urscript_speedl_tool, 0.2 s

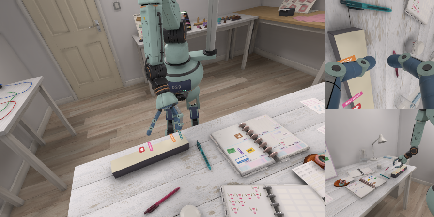R -13 475 466, 23 75 -62, -30 -55 -78, 83, tips 0 -15 147, 18 11 146, -98 57 127. Base. Camera 1353, -9 62 78, 99 14 0

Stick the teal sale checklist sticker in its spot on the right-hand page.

speedl(in_tool([0.250, -0.035, 0.066, 0.27, -0.12, -0.04]), a=5)
rq_move(105)
set_thumb([0.000, 0.000, 0.000])
set_index([0.000, 0.000, 0.000])
set_middle([0.000, 0.000, 0.000])
set_base([0.000, 0.000, 0.00])
